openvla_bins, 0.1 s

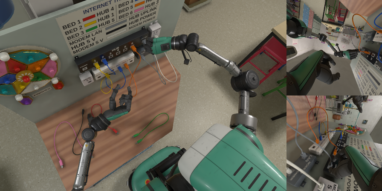R 26 -255 913, -54 -46 70, -81 51 -28, 11, tips 16 29 125, 15 65 125, 6 44 71, -10 40 62, -22 39 57. L -81 -28 753, 20 -97 -10, -90 -14 -42, 16, tips 15 -25 124, 15 -69 125, 6 -43 74, -10 -40 66, -21 -39 60. Base. Camera 1099, 9 -39 -92

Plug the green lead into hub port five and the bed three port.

135 136 120 128 128 128 29 128 128 128 128 128 128 128 127 129 128 128 128 128 128 128 128 128 128 128 128 128 44 128 128 128 128 128 128 128 128 128 128 128 128 128 128 128 128 128 128
